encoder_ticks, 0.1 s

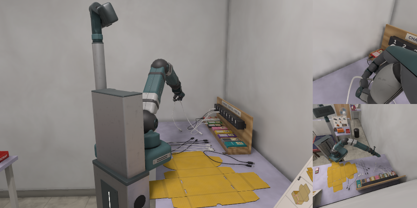R joints -27 38 80 13 51, 706 365 252, 12 58 -81, 98 -20 0, 0, tips 18 38 105, 20 49 107, 7 45 63. Torso joints 590. Base. Camera -574 -739 580, 68 71 -20, 72 -70 -3
1744,2475,2954,2196,2625,0,18,38,105,20,49,107,7,45,63,590,0,0,2048

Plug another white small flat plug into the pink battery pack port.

1754,2458,2900,2272,2613,0,21,57,93,24,33,94,7,45,63,590,0,0,2048
